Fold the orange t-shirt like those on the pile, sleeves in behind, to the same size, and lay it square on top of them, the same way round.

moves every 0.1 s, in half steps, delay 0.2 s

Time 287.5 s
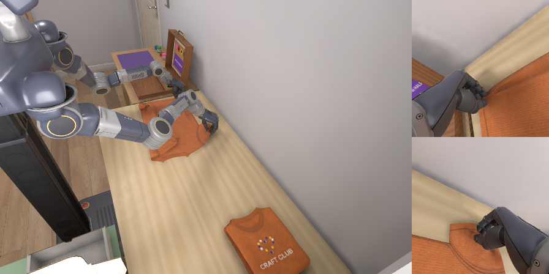C542 R512701487500600500599500516001t514536625i521554625m504550626r487548622l472549609e460641408 L466701558500600500412500453002t515466625i521449625m504450625r487452622l473451609e370659519

Ri500493499
Rt501509497i500496498m500496498
Rt501516496i500494498m501495498
Rt502520494i499492497m501494498
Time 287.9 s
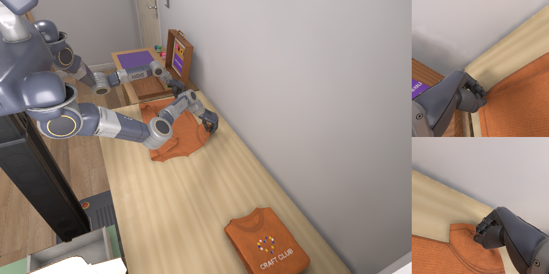C542 R512701487500600500599500516000t515536625i521551625m503550626r488547622l473549609e460641408 L466702558500600500412500453000t514463625i521448626m504449625r487453622l473451609e370659519

R497506496
R497502496 L498504498
R495498495500500500500 L498502498500500500500
R491488495500498498500m500493497 L496498499502502498500
R489476494 L493492497
R487466492501498496500e510494484 L493488497502502498500
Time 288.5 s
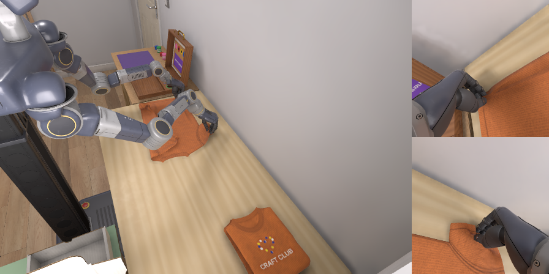C542 R511701487500600500599500516000t515537625i521552626m504550627r488547622l473549609e460641407 L466701558500600500412500453000t515463625i521448626m504449625r487453622l473451609e369659519

R483462492501496496500e511494480 L493484497501502496500
R480462491501496496500 L493482495501504496500
R476462489501496496500 L491482495503504495500
R472462488501496496500 L491484495503504495500
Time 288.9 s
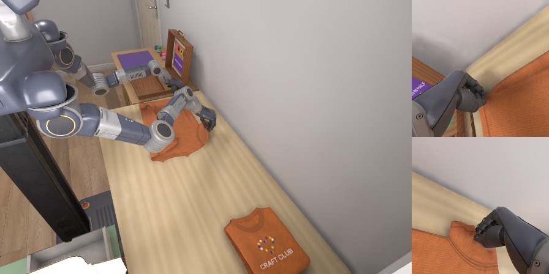C542 R508694486503600501598497518000t515538625i521552626m503549627r488547622l473549609e462641402 L465699558502600501411503455000t515463625i521447626m504449625r487453622l473451609e367660518

R470464486499496496500 L491484493501504496500
R468468487499496494500 L489484494503504493500
R466470487501494494500 L487486494503506492500
R461474485501494494500 L487488494503508493500e481504497
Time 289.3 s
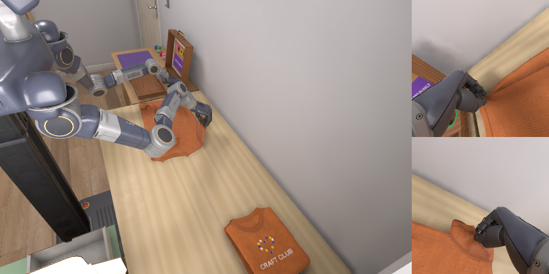C542 R502686484507600501597493521000t515538625i521552626m503550627r488547622l473549609e463642398 L463696557506600503410507458000t515463625i521447626m504449625r487453622l473451609e364662517

R461476485501494496500 L487490494503506493500
R464480487501494496500e502502484 L487492494503506493500
R466484487501494496500e502502486 L487492494503506493500
R470488486501496496500e498506488 L489494496501504496500
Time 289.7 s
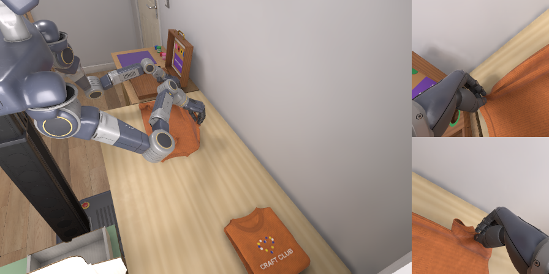C542 R494680481512599503596488526000t515538625i521552626m503550627r488547622l473549609e463644393 L461694556512599505408513462000t515463625i521447626m504449625r487453622l473451609e360663515

R472490488e497506492 L489496496501502496500
R481492493500498498500 L493496495502502498500
R489496496500498498500 L495498497
R493498497 L498498498500502500500
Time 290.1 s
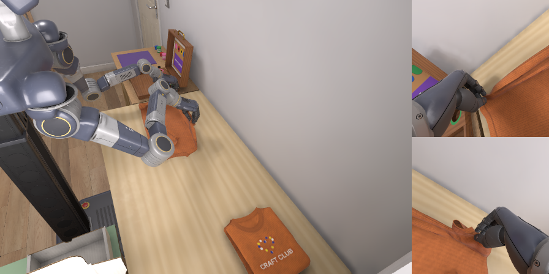C542 R488678479514599504595485528000t515538625i521552626m503550627r488547622l473549609e463645391 L459693556516599506408517465000t515463625i521447626m504449625r487453622l473451609e358665512

R497500496
hold
hold
hold
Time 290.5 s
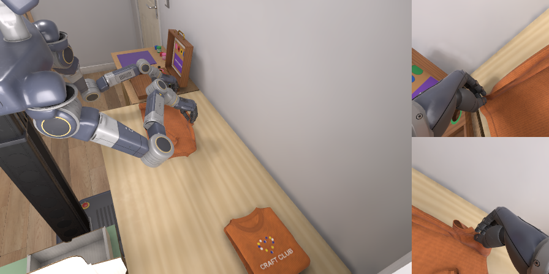C542 R487677478515599504595485529000t515538625i521552626m503550627r488547622l473549609e462645391 L458692556516599506407517466000t515463625i521447626m504449625r487453622l473451609e358665512

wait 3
R491500495502498498500 L495498497502500498500
R483500492 L493498495501502496500
R476502491501498496500 L493498495501502494500
R474502490503496493500 L492498497503502493500
R472504488503496493500 L492500497503502492500
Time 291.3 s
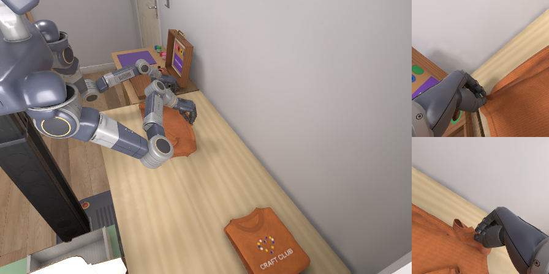C542 R485678478516599505594483530000t515538625i521552626m503550627r488547622l473549609e462647390 L458692555518598506408519467000t515463625i521447626m504449625r487453622l473451609e356666511

R472506488501496494500 L491500495503504492500
R470508488501496494500e494508489 L491500495503504492500
R468510489503496493500e494508487 L489502496503504492500
R468510489503494493500 L489502496503504492500
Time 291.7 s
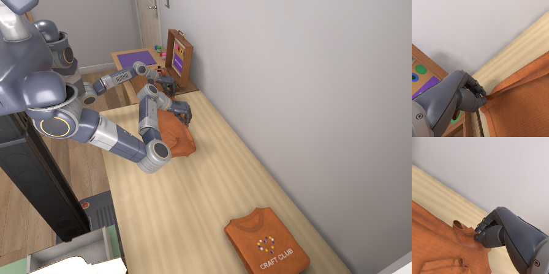C542 R479679476521598507592478532000t515538625i521552626m503550627r488547622l473549609e460649387 L456692555524597508408525470000t515463624i521447626m504449625r487453622l473451609e354668506

R470512486503494493500 L489502494503504492500
R470514486503496493500 L489500496502504490500
R470516488503496493500 L489500496502504490500
R470516490503494492500 L491502495503504492500
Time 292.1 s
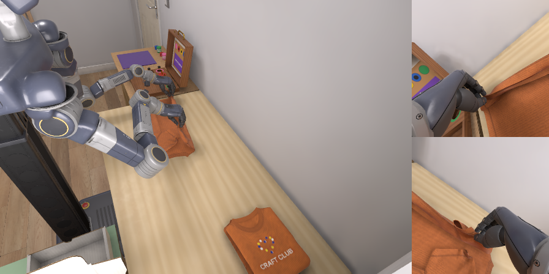C542 R472682473526596511589472535000t515538625i521552626m503550627r488547622l473549609e457653383 L454693554531595509409532473000t515462624i521447626m504449625r487453622l473451609e351670501

R470518490503494493500 L491504495503504492500
R472522490503496493500e494508489 L491506495503502492500
R474524490501496494500 L491506495503502492500
R478522489501496496500 L492504497503502492500
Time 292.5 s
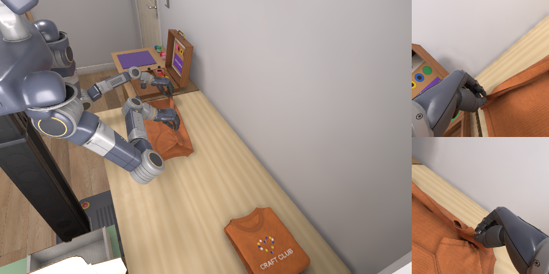C542 R466686472530594514586467538000t515538625i521552626m503550627r488547622l473549609e455655380 L453694554538592510411539476000t515462624i521447626m504449625r487453622l473451609e350671497

R478522491503496495500 L492504497501502492500
R480524491503496495500 L493504497501502494500
R483522492501496496500 L493504495501502494500
R485518494501496496500 L493506495501502496500
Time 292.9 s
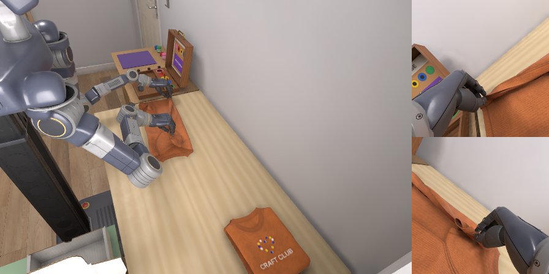C542 R461691470534593517584462540000t515538625i521552626m503550627r488547622l473549609e453657378 L452695553544589511413545478000t515462624i521447626m504449625r487453622l473451609e349673493

R487516494 L493504497501502496500
R491510495
hold
hold
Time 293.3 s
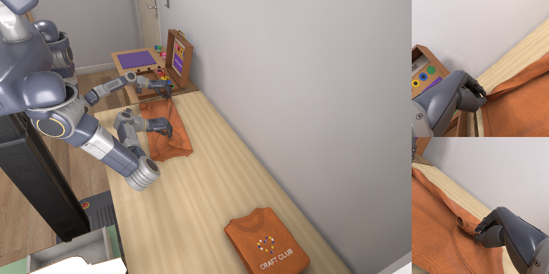C542 R458695469536592518582460541000t515538625i521552626m503550627r488547622l473549609e451658377 L451696553547588511415548480000t515462624i521447626m504448625r487453622l473451609e349673491

hold
R500498498
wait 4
R498500498502500498500 L498500498
R498502498 L495502497502500498500
L493502495501500496500
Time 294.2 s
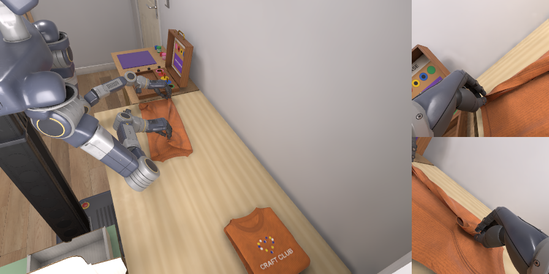C542 R458695469536591519582459541000t515538625i521552626m503550627r488547622l473549609e451658377 L451696553547588511415548480000t515462624i521447626m504448625r487453622l473451609e349673491

R497502496500500498500 L491500495501500496500
R495504497 L491502495501500496500
R495504497 L491504495501500496500
R498504498502500500500 L492502497501500496500
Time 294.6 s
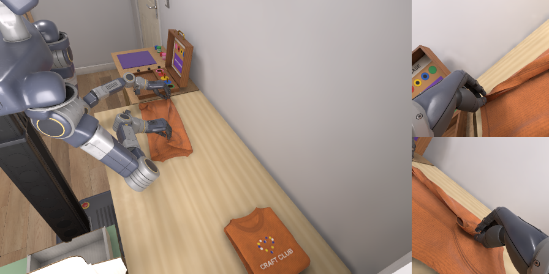C542 R458696469537591518581458541000t515538625i521552626m503550627r488547622l473549609e451658377 L449697552549586512416551480000t515462624i521447626m504448625r487453622l473451609e350674487

R498502498 L493500497
hold
hold
hold
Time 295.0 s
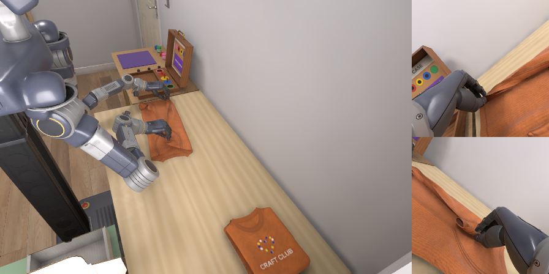C542 R458697468537591519581458541000t515538625i521552626m503550627r488547622l473549609e451659376 L448698552551585512417552481000t515462624i521447626m504448625r487453622l473451609e350674485

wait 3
Rt501515495i500493497m501496497r500502500l499502500 Lt502486495i500509497m501502499r500499500l499498500
Rt500504497i500503499m501506498r499510501l498509501 Lt501496498i500500499m500495500r500492500l498491501
Rt500491499i500510499m501513500r500516501l499519501 Lt500507500i500487501m500488500r500485500l498484501
Rt500485500i500515501m501515500r500516500l501520500 Lt500511500i499486500m500488500r500483500l500481500
Rt500485501i500515500m500513500r501510499 Lt500512500i500488499m500490500l501488499
Rt500492500i500508500m500508499r500508499l501506499 Lt500506500i500496499r500494500
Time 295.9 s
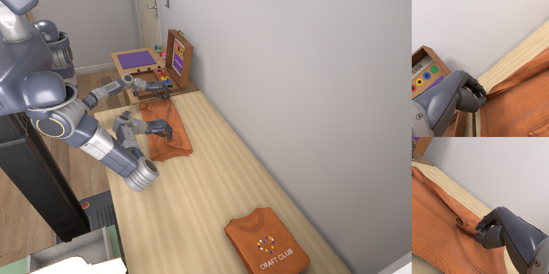C542 R458697468537591519581458541009t515535624i521559625m504559626r487560623l471562611e451659376 L448698552551585512417552481009t515465624i521440626m504440625r487442622l471439610e350674485

Rt500498500i500502499 Ll501499499
Lr500499500
hold
hold
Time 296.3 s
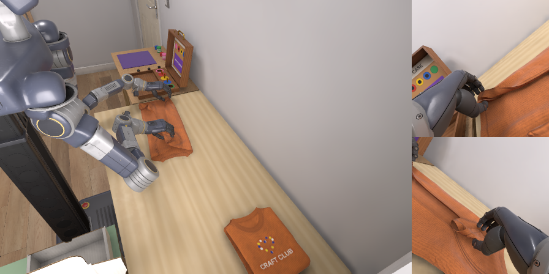C542 R458697468537591519581458541030t515524624i521569625m504569625r487570621l472572609e451659376 L448698552551585512417552481025t515473624i521433625m504433625r487433622l472431609e350674485

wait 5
R497498496 L498498498
R497494496498498500500 L496494499500500502500
R495492497498498502500 L494490499499500504500
R493488495499498504500 L492486497499500504500
R493482495499498504500 L491482495499500504500
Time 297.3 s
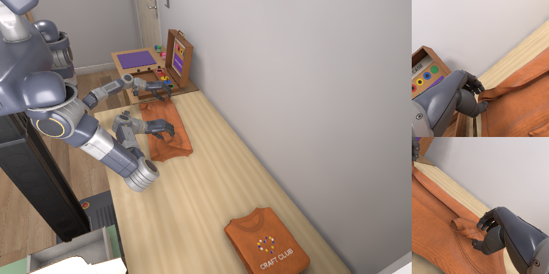C542 R457696468536591519581459542030t515524625i521569625m504569625r487570621l472572609e451658376 L447697552550586512416551480025t515473624i521433625m504433625r487433622l472431609e350674485

R493476495497498505500e510490501 L491478495499500504500
R491474495497496507500e510490501 L491474493499500506500
R492468497495494509500e510492501 L491470491498504510500e490494526
R493464497492492513500e512490502 L493464491497510519500
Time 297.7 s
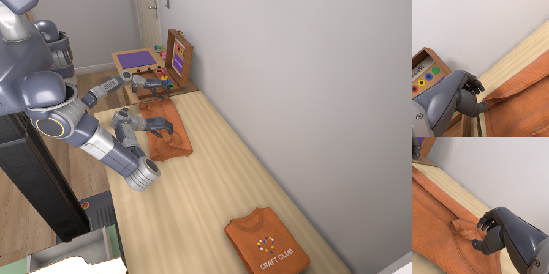C542 R455691467532593518582463545030t515524625i521569625m504569625r487570621l472572609e453657376 L445692551546588511414547480025t515473624i521433625m504433625r487433622l472431609e350674485

R492458501490488516500 L493460491498512525500
R490454503490486516500 L495458491498512525500
R490456503490488516500 L495458491497510521500
R492460503492492513500 L496462488497508519500
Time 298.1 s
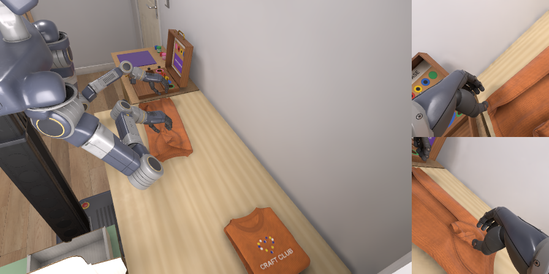C542 R454682468520597513581476554030t515524625i521569625m504569625r487570621l472572609e456654377 L443684549532595506406532486025t515473624i521433625m504433625r487433622l472431609e347670499

R494466503493494509500 L497468490496508515500
R494476501495494507500 L497478492497506508500
R496486501 L497488494499502504500
L499494496
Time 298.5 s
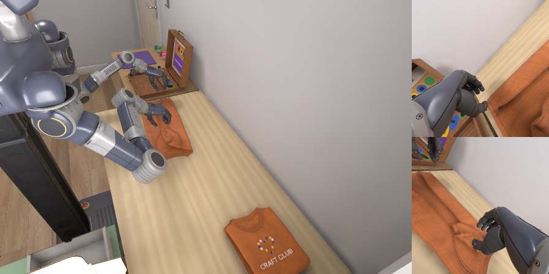C542 R452675468512599508579486559030t515524625i521569625m504569625r487570621l472572609e458652380 L442678547521598502403521491025t515473624i521433625m504433625r487433622l472431609e347666509

L500496498
hold
hold
R499500496500498500500t500496500i500504500m500504500r500504500l500504500 L501498496500502500500t500506500i500494500m500494500r500493500l500493500
L503498492500504500500
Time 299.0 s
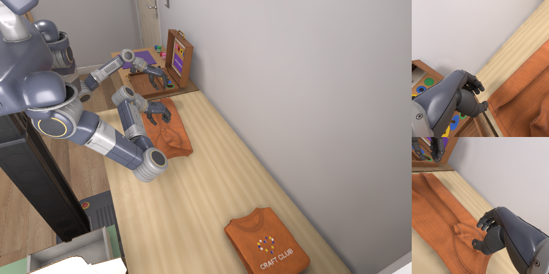C542 R452675468511599508579486560030t515524625i521569625m504569625r487570621l472572609e458652381 L443677547520598502403521491025t515473624i521433625m504433625r487433622l472431609e347665510

R499502494500496500500e504494489 L508500485502506502500i500495500
R497504492500492500500e506494483 L511500478502510502500t500502500
R499504490500490500500 L516498471500512502500
R498504488500488500500 L519498467500514502500
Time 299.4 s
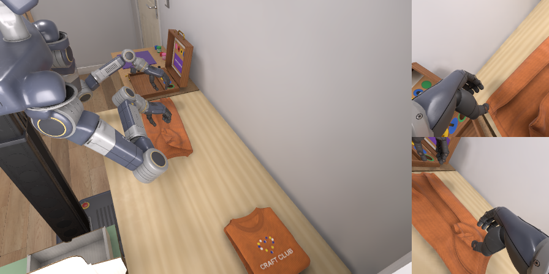C542 R452676468511599508577486563037t515521624i521573625m504573625r487574622l472575609e459651378 L444677544520598501402520496037t515479624i521427626m504427625r487426622l472424609e348665511

R498506486498484500500 L523498462500516502500
R500506484498482500500 L526498456501518504500
R500508484500482502500 L529500451503522504500e518486524
R498508484500482502500 L531500447503524504500e520486525
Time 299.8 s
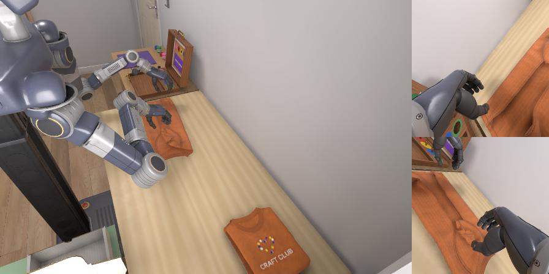C542 R452677465510599508569487571038t515521624i521573625m504573625r487574622l472575609e459650372 L450677536517598499402517508037t515479624i521427626m504427625r487426622l472424609e351664514

R497508482498480500500 L530498445501524504500e526486523
R497510480498478500500 L532500441501526504500e531486522
R497512480498476500500 L533500438501528504500e535484521
R499512480498476500500 L533500436501528504500e539482520
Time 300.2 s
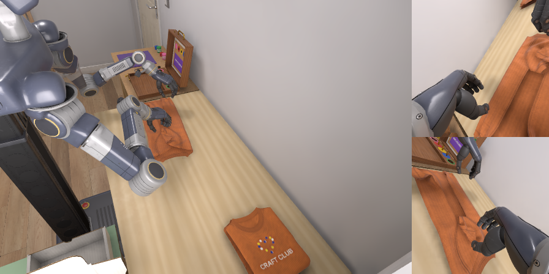C542 R451679462508599509557488581038t515521624i521573625m504573625r487574622l472575609e460647363 L457678524514599497405514527037t515479624i521427626m504427625r487426622l472424609e356660519

R499510478500474500500 L533500435503528504500e545480520
R497510478500474502500 L534500432503530504500
R497512478498474502500 L534500430501530504500
R499512480498474500500 L534502432501530506500
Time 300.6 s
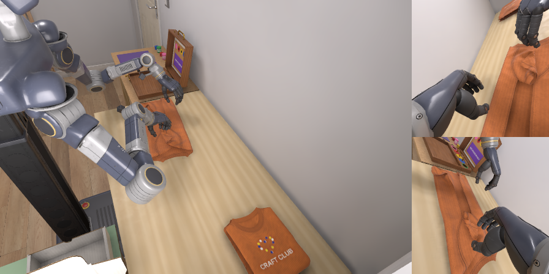C542 R451682457506599509540489591038t515521624i521573625m504573625r487574622l472575609e461641353 L465678510509600496413510548037t515479624i521427626m504427625r487426622l472424609e366656523

R499512480498474500500 L532502433503528504500
R497512478498474500500 L530502431502528502500
R497512478498474500500 L528506431500526502500
R497512480498474500500 L526510431502526502500e554480494
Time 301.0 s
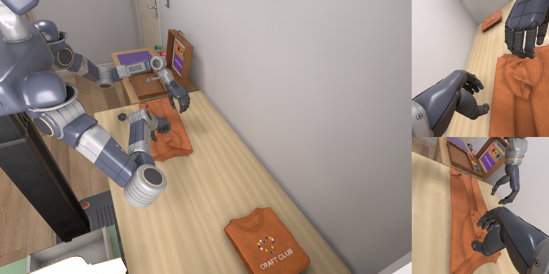C542 R451685453504600509521491597038t515521624i521573625m504573625r487574622l472575609e463632346 L472679495505600496425506566037t515479624i521427626m504427625r487426622l472424609e379652524

R497512480498474502500 L522514432502524502500
R497510480498474502500e525430502 L519516435502522502500
R497510482498476500500e526430510 L517518435502522500500
R495510482498478500500 L515520437502522500500
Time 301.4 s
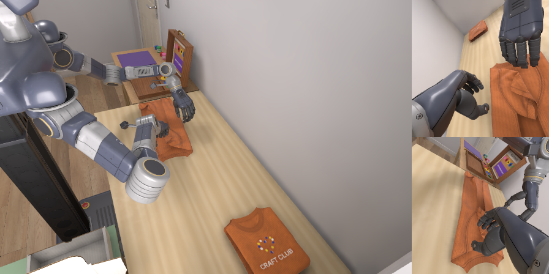C542 R450688448501600508501492600038t515521624i521573625m504573625r487574622l472575609e467619344 L478682479502600497439503579037t515479624i521427626m504427625r487426622l472424609e390648522

R496510484498480500500 L511520440502520502500
R498508484498480500500 L510518444502520502500
R496508486498480500500e518442528 L509518448502518500500
R498508488498484500500e511464519 L507518452500516500500
